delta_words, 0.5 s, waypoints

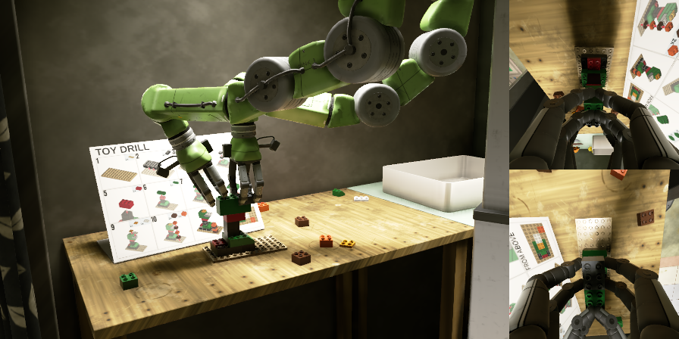R -33 290 1097, -1 100 1, 35 2 -94, 25, tips 18 -21 145, 18 20 145, -18 20 145, -18 -21 145. L -102 281 1071, 41 90 17, -36 -1 93, 0, tips 18 7 146, 18 -6 146, -18 -5 144, -18 6 144. Base. Camera 427, -1 20 98, 100 4 0

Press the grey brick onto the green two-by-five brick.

R down 2 tipright 1 close 15t500522491i500468484m500468484r500533484 L right 2 down 10 near 1 tipnear 1t500498501i500500501m500493502r500508503 B500500500
